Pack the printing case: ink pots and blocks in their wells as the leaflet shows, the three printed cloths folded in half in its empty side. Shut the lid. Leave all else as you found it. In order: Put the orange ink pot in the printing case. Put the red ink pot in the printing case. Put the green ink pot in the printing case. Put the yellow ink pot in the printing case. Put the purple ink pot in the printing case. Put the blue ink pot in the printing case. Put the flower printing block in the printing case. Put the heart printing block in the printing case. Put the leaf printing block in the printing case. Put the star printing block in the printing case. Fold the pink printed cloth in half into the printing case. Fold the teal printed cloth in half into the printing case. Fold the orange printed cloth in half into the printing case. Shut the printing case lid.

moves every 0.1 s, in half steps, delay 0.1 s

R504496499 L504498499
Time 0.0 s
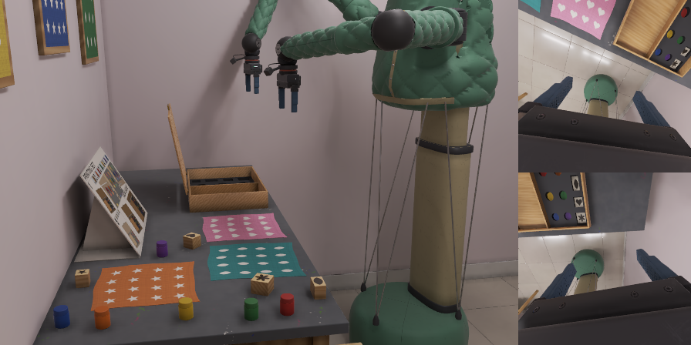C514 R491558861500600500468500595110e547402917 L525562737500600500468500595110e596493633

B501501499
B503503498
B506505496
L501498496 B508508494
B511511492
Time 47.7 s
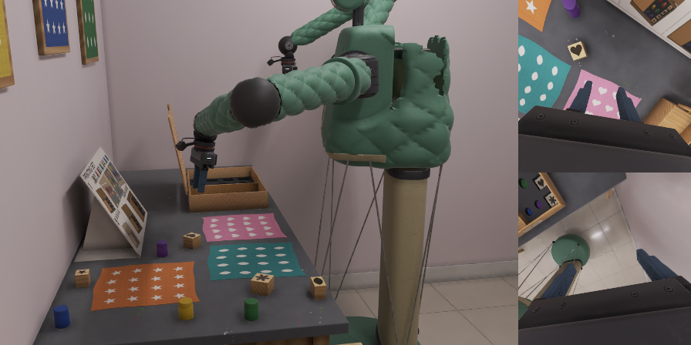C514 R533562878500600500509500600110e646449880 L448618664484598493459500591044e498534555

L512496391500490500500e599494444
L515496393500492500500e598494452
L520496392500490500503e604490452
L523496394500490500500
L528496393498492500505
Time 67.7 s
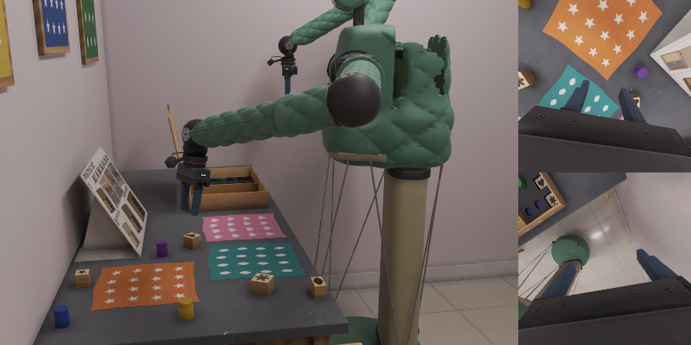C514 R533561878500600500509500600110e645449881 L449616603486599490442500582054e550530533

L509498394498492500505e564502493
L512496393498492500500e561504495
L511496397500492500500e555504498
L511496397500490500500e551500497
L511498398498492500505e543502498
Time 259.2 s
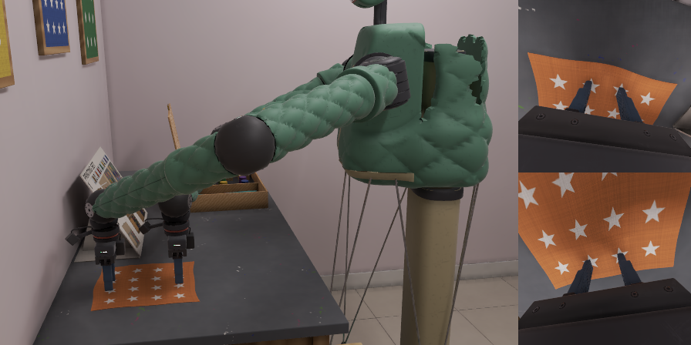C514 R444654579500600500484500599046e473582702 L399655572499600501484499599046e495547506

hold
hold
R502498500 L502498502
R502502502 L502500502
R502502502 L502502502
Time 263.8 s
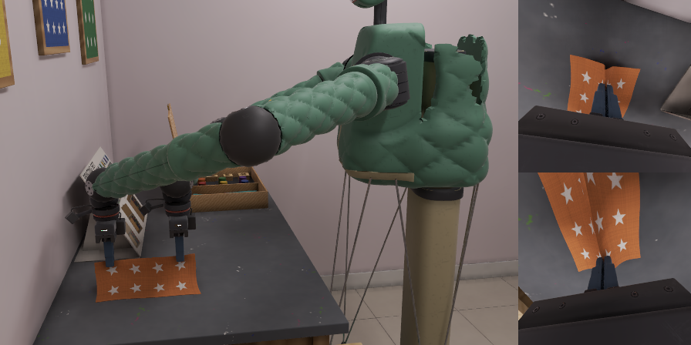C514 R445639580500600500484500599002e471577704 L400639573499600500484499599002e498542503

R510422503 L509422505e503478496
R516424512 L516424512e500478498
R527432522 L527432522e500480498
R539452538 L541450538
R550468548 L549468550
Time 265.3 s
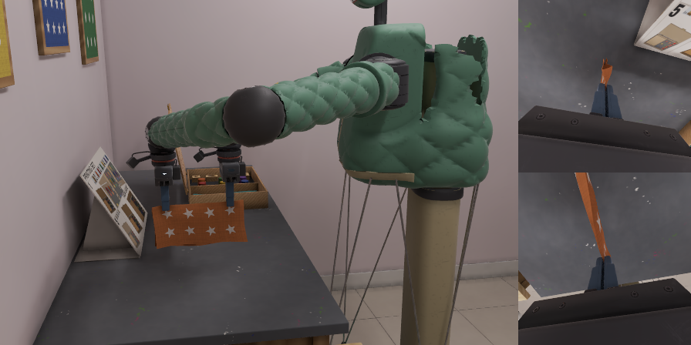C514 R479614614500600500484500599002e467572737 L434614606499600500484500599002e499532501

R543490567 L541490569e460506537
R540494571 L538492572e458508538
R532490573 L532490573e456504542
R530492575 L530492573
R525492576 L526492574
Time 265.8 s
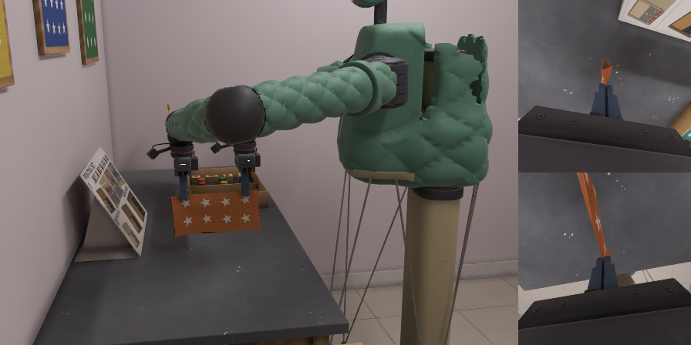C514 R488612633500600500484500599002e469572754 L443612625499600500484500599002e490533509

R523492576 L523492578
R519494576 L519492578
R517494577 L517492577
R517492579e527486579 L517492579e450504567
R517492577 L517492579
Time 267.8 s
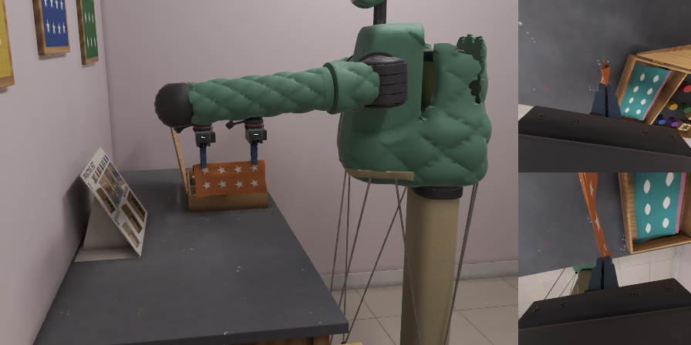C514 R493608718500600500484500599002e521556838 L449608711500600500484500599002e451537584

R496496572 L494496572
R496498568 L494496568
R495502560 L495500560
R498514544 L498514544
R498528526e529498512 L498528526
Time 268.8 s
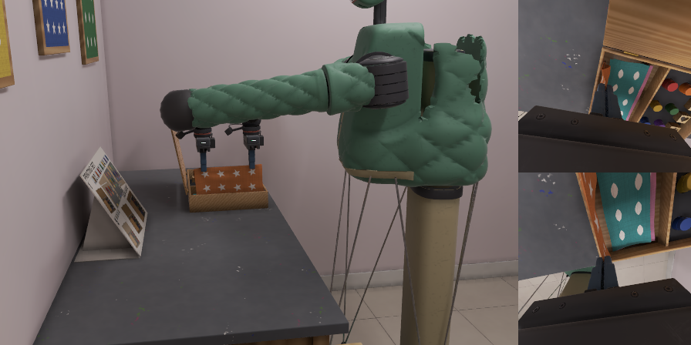C514 R491619740500600500484500599002e546551852 L446619733500600500484500599002e449544608

R502512498 L502510498
L500504498
hold
hold
hold
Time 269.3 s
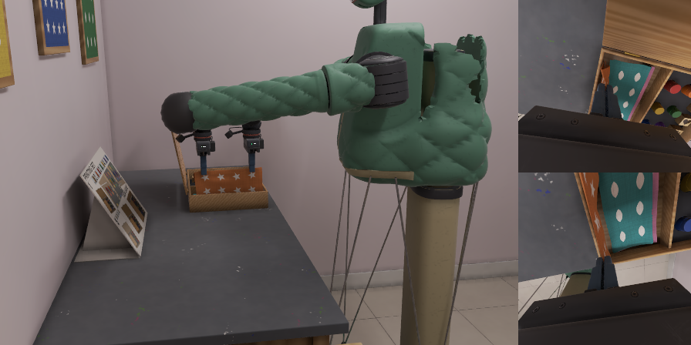C514 R491621740500600500484500599002e547552852 L446621733500600500484500599002e449545608

hold
hold
R503498494 L503498494
hold
hold
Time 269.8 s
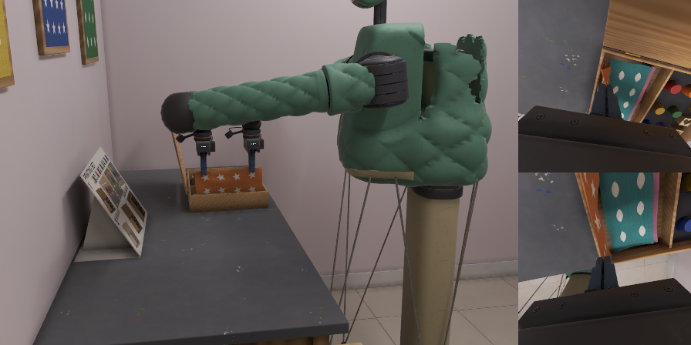C514 R491621740500600500484500599002e546552852 L446621733500600500484500599002e450545608

L500496498
hold
hold
hold
hold
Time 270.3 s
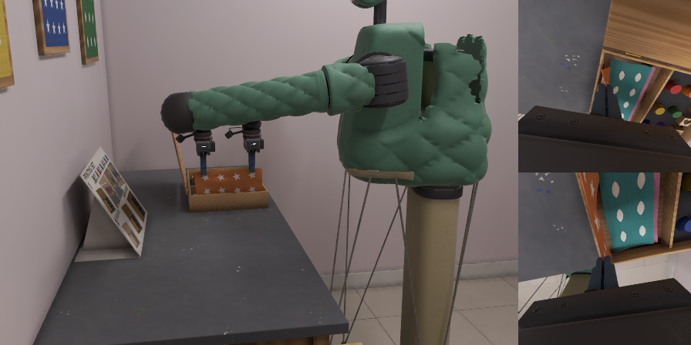C514 R491621740500600500484500599002e546553852 L446621733500600500484500599002e450545608

hold
hold
hold
hold
hold
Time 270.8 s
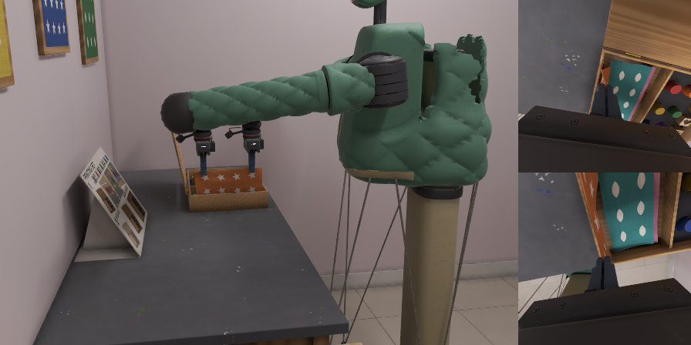C514 R491621740500600500484500599002e546553852 L446621733500600500484500599002e450545608

hold
hold
hold
hold
hold
hold
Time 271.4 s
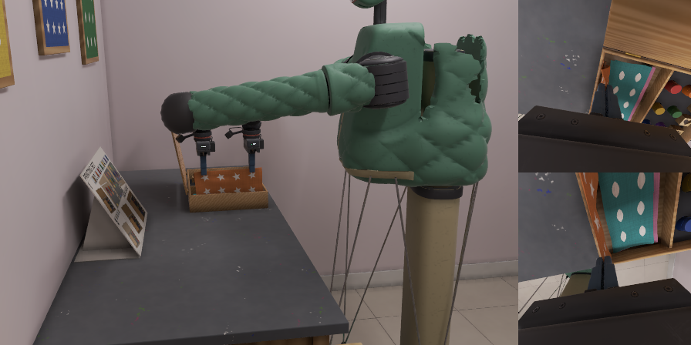C514 R491621740500600500484500599002e546553852 L446621733500600500484500599002e450545608

R502502500 L502502500
R501508504 L501506504
R499512510 L499512510498502500500
R496516514 L498514514
R498518516502502500500 L500516516
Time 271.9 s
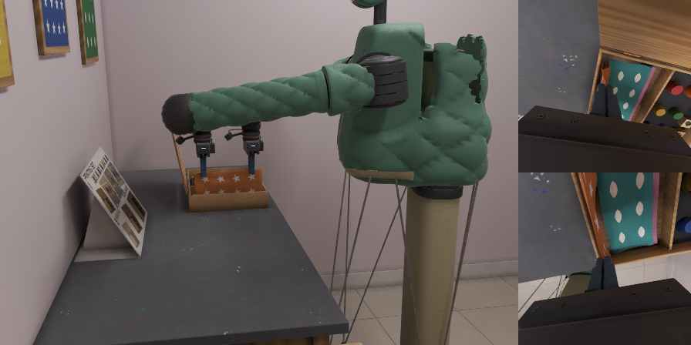C514 R491624742500600500484500599002e548553852 L446624735500600499485501599002e450546610

R498516516 L499514518
R497514518 L499514518
R499514520 L499514518
R499512518 L499514518
R499512520 L499514520
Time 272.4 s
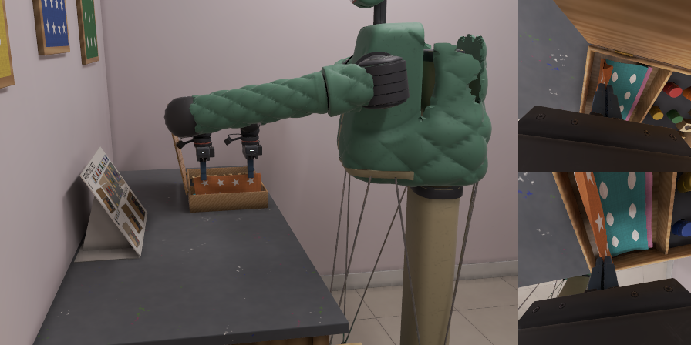C514 R490629747500600501485499599002e551553854 L445629740500600499485501599002e450549615

R497512520 L497514520
R497514520 L499512520
R499514518 L499512518
R499514518 L499512518
R499512518 L497512518
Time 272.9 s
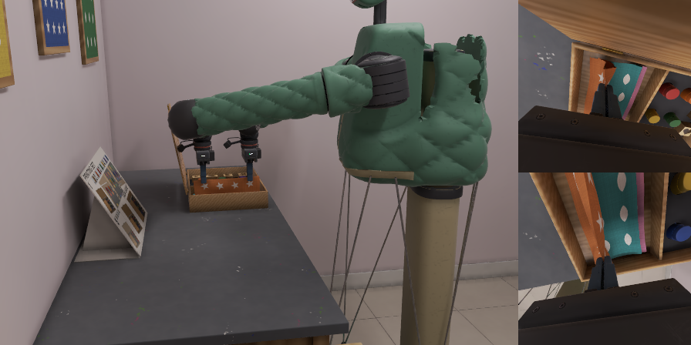C514 R489633753500600501485499599002e556552855 L444633746500600499485501599002e451552622

R499512520 L499514520
R497514520 L499516520
R497516518 L499514518
R500514516 L498514516
R499514518 L498514516
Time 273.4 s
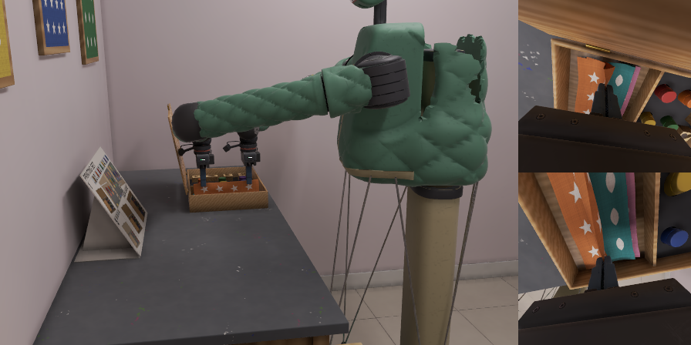C514 R488638759500600501485500599002e560552856 L443638752500600499485501599002e453555628

R499516518 L499514518
R499516518 L499516518
R500516516 L500516516
R498516516 L500516516
R498518516 L500518516
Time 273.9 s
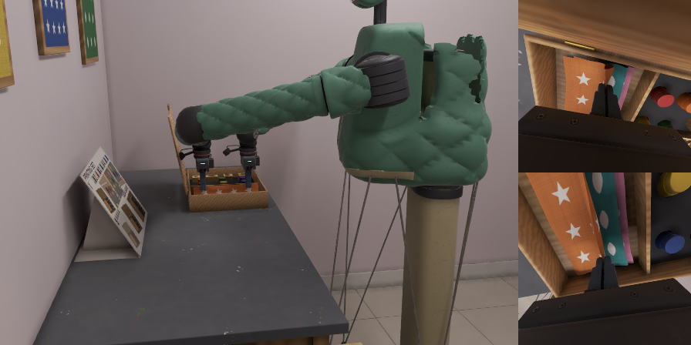C514 R487643764500600501485499599002e563552857 L442643757500600499485501599002e455558634

R500518514 L498518514
R500516512 L501514510
R501512510e496498499 L501512508
R501508506 L501508506
R500504502 L499504504
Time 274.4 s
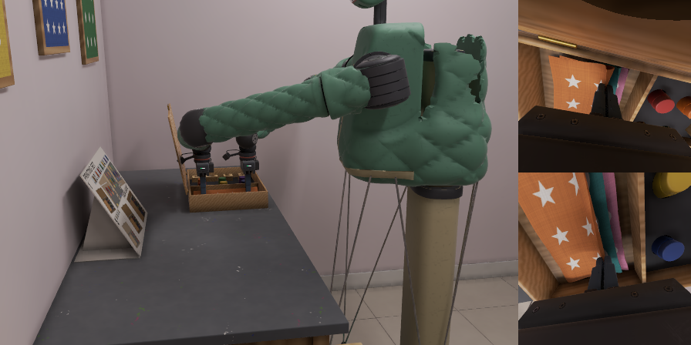C514 R486648768500600501485499599002e564552858 L442649761500600499485501599002e456561639

L500500500
R502498498 L502498498
hold
hold
R502496500500498500510 L502496500500500500510
R500494502 L502494502
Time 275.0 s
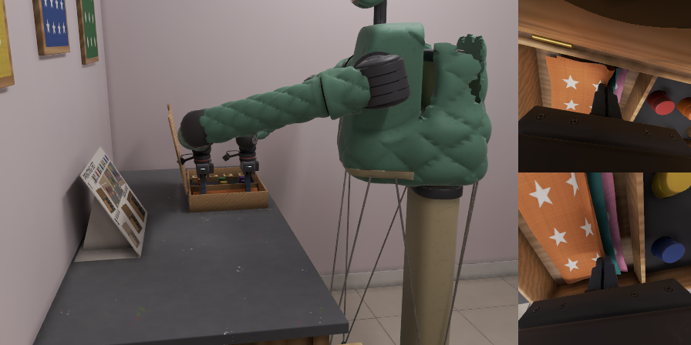C514 R486649769500600501485499599002e565552858 L442649762500600499485501599002e457562640

R500492502 L502492502
R500492500498500500507 L502492502502498500506
R502494500 L502492502
R502494502500500500506 L500494502500500500506
R500494502 L500494502
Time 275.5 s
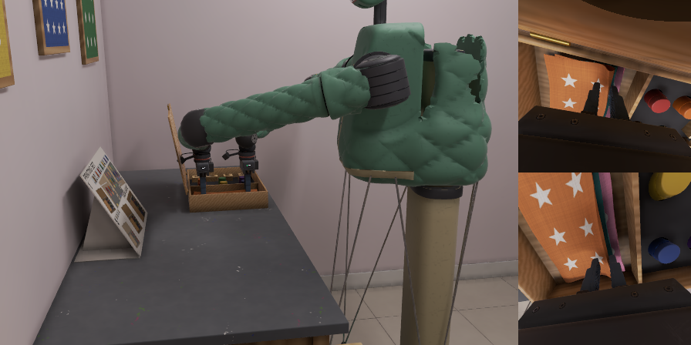C514 R486648770500600500484500599024e566551858 L441648763500600500484500599024e457562640

R500492500 L502492502
R502486498 L504486501502500500500
R502480498 L504478499
R502470498 L503470496
R504462499 L505464497
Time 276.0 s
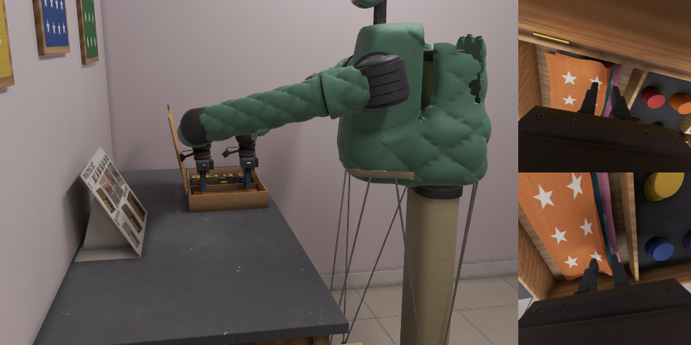C514 R486645770501600500484500599024e566550858 L442645764500600500484500599024e457560640

R504456499 L506456499
R504452499 L506450499
R504446499 L506444499
R504440499 L506440499
R504440499 L506440499
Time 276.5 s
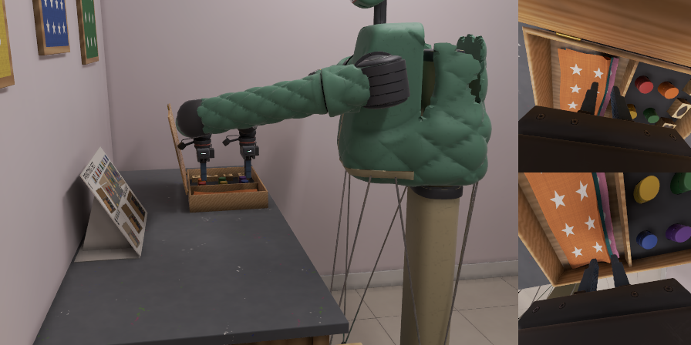C514 R486632771500600500484500599024e569546860 L443633764500600501484499599024e455554639

R504446499 L506444499
R504456499 L506454499
R504466499 L505464497
R502478498 L503478496
hold
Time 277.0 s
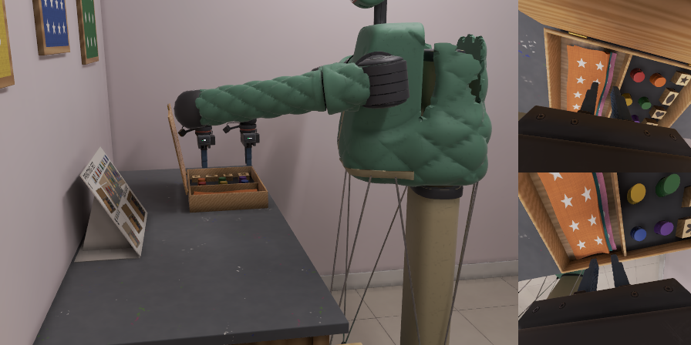C514 R487621771500600500484500599024e572542860 L444621764500600500484500599024e453547638

hold
hold
L502496498
R502490498e496490499 L502490498e504500515
R502478498e496478499 L502478498e504488515
R503464496e496468499 L502464498e504474515
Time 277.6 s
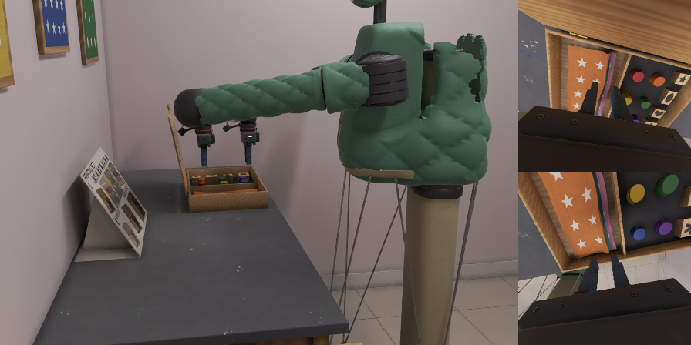C514 R487619771500600500484500599024e572541861 L444619764500600500484500599024e453546638

R503456496e496462499 L503454496e504466515
R502446498e498458500 L503446496e504460515
R502440498e498454500 L502440498e504458515
R502450498e496456499 L502448498e504462515
R500454498e496460499 L502454498e504464515
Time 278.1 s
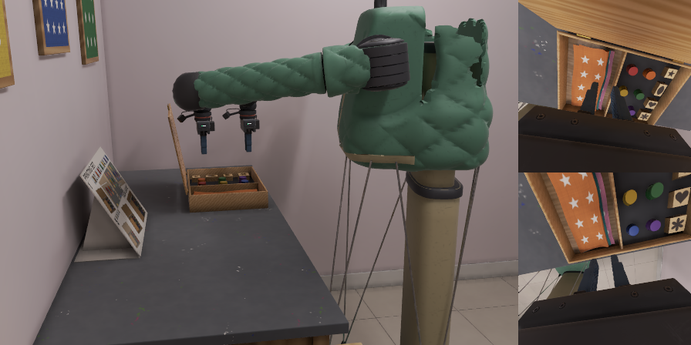C514 R487606771500600500484500599024e572529861 L444606764500600500484500599024e453534638

R500454498e496462499 L502456498e504466515
R503458496e496464499 L502460498e506470515
R503456496e496460499 L503456496e504468515
R503456496e496460499 L503454496e504466515
R500454498e496460499 L503454496e504466515
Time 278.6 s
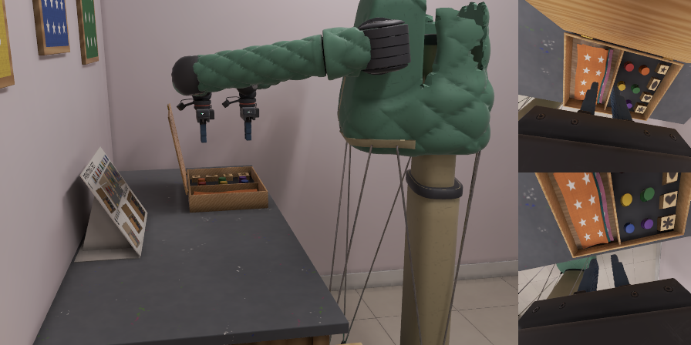C514 R487595771500600500484500599024e572518861 L444595764500600500484500599024e453522638

R502456498e496462499 L502456498e506466517
R502458498e496462499 L502456498e506466517
R502460498e494460499 L502460498e506468517
R501470496e494466499 L503470496e506478517
R503484496 L503484496e506494517
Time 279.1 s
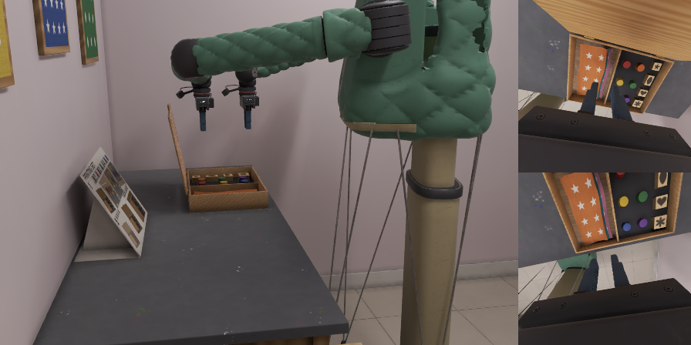C514 R487584771500600500484500599024e572506861 L444584764500600500484500599024e453511638

R503494496 Le504500515
hold
hold
hold
L505496482500500500503
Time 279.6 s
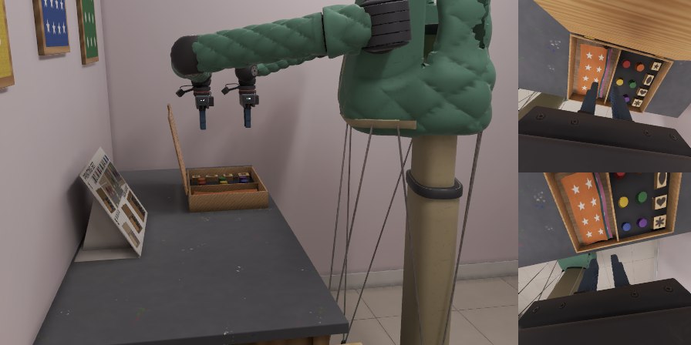C514 R487583771500600500484500599024e572504861 L444583764500600500484500599024e453509638

L507494467500500500507
L508494447
L512494433500500500507
L512494415
R502494498 L516494403500500500507
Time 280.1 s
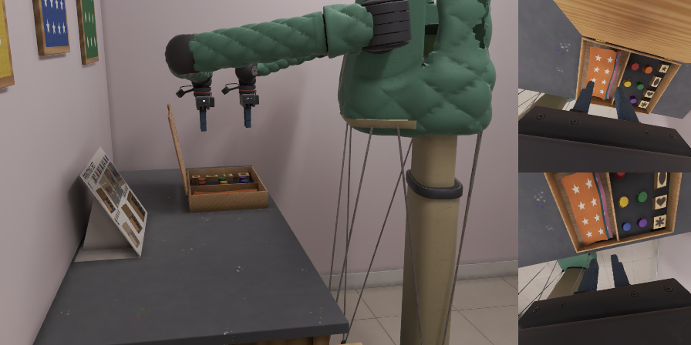C514 R487583771500600500484500599024e572504861 L446583751500600500484500599038e451508627

R500486500500494500500 L519494400
R498474502500488500503 L521494398498500500507
R493462505498484500500 L525494400
R489450506498478498504 L529494399500500498506
R483438508498472498500 L533494400
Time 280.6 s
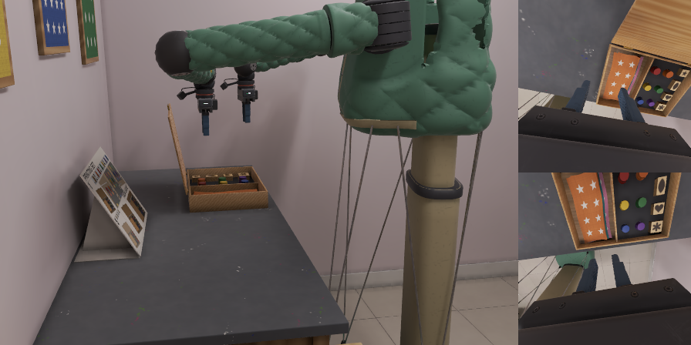C514 R486577772501600499474501597028e573503861 L451582724500600500484500599058e449506602

R475432506498468498500 L536496404498500500507
R469434508499466496500 L540496407498500500500
R463440507497464495503e461494492 L542498407500500500506
R457448506497464495500e455494491 L544498407
R451454505499466496500e445500488 L544496407498500498504
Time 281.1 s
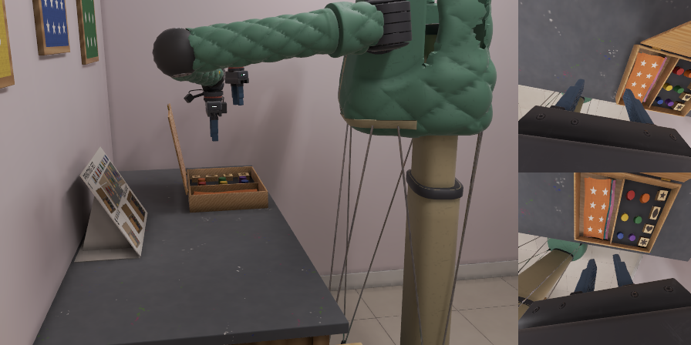C514 R477560774505600497445505583031e569499860 L461582698500600501484499599071e453505576

R445460502498466498500e440500485 L541496415
R439466499498464498500 L535498426500500500504
R433472500498464498500 L529498440
R429478500499466496503 L525498451
R423480499498466498500 L522498463
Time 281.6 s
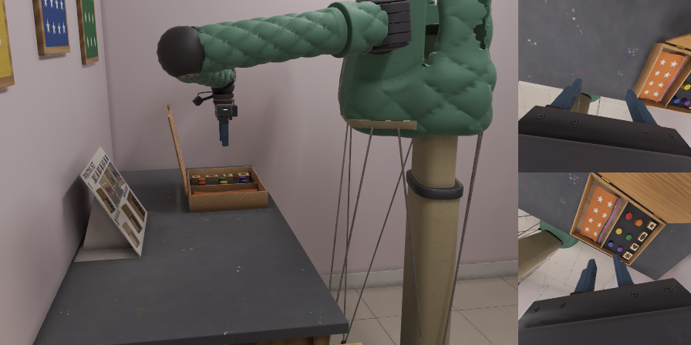C514 R460551775509600497421509560031e555499857 L470581678500600501484499599079e459504555

R422482497498466498500 L514498472
R422484497498464498500 L508496485
R420484496498464498500
R419484498498464498500e415500457
R420484496498464498500e418498456
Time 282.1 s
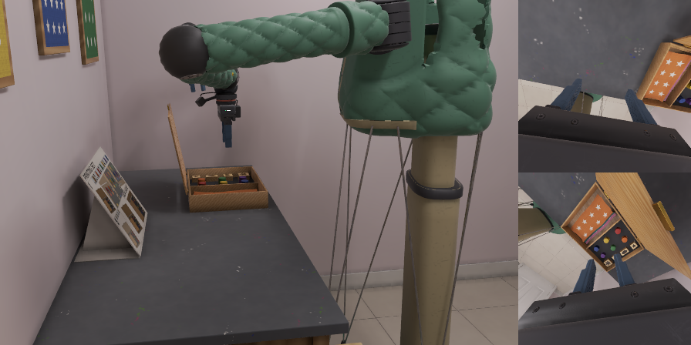C514 R437548775514599499406513530034e536501849 L472581674500600501484499599079e462504550

R420482496498466498500e420496454 L503498496
R422484497498466498503
R426488497498464498500
R432496498498466498500
R448510498498472500500
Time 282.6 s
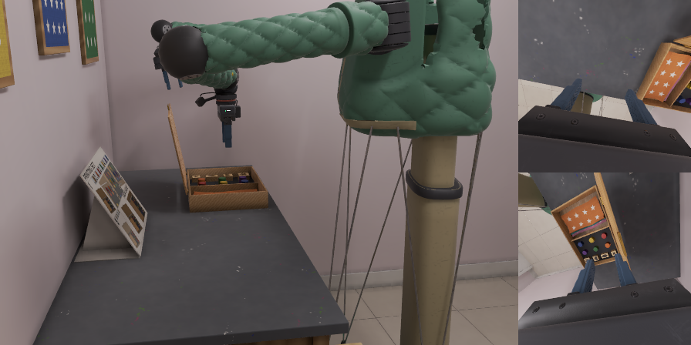C514 R415545775517598501402517497037e517499839 L472581673500600501484499599079e462504550

R464524499500480500500
R484538500
R498544500
R506536499500500502500
R508524497
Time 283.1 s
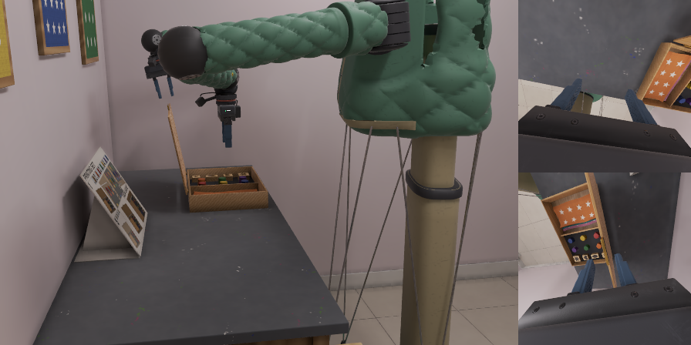C514 R408554776518598503403518485037e511503834 L472581674500600501484499599079e462504550

R505512497
hold
hold
hold
hold
hold
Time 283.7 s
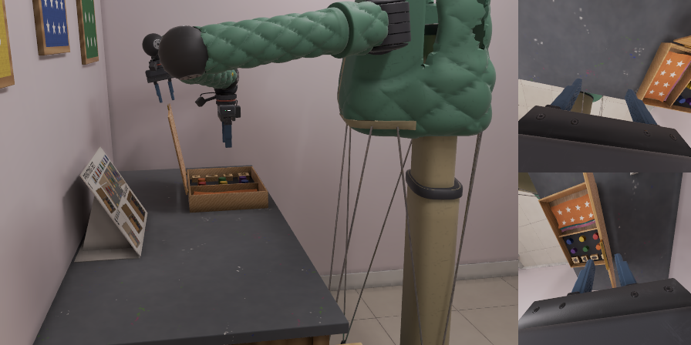C514 R408557775517598502403518485037e512504834 L472581673500600501484499599079e462504550

L504498499
hold
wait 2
R505500497500500500497
R505506497e486502488
R504510499502500500497
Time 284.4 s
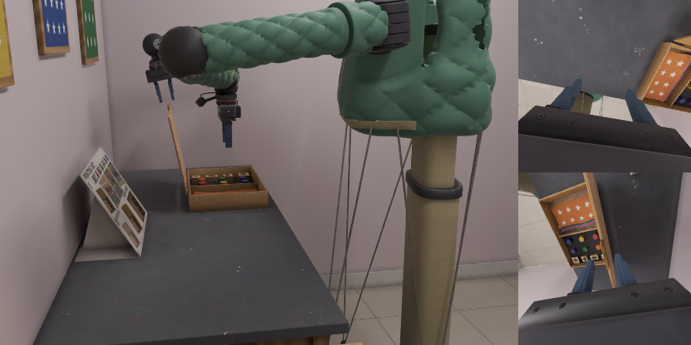C514 R408557776517598502403518485034e512505834 L473581674500600501484499599079e462504550

R504512499
R507516497500500498497
R505514497
R504512499500498500497
R504510499
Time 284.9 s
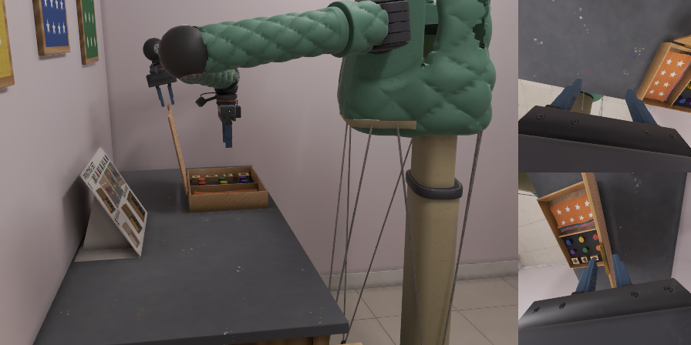C514 R409562776518598503403518485028e512505834 L473581674500600501484499599079e462504550

R505508497500500500497
R505504497
R503500496502500500497
hold
R503496496500500500497
